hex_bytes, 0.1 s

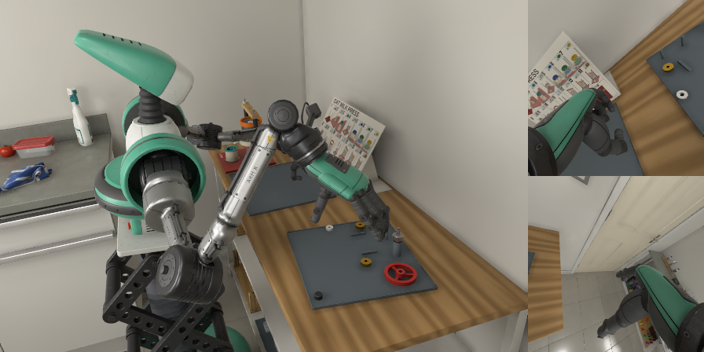R 112 421 642, -1 100 0, 91 0 -40, 96, tips 15 -12 123, 21 106 124, 4 106 125, -13 107 122, -28 104 102. L 92 691 1340, -1 100 2, -96 -1 -27, 22, tips 17 -21 106, 17 -73 108, 6 -44 74, -10 -40 66, -21 -39 59. Base. Camera 816, -4 44 90, 100 8 0

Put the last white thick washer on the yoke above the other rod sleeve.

80080080080080080000080080080080080080080080080080080080080080080090E7D38887EE81882DC40800800800800800800800800800800800800800800800800800800
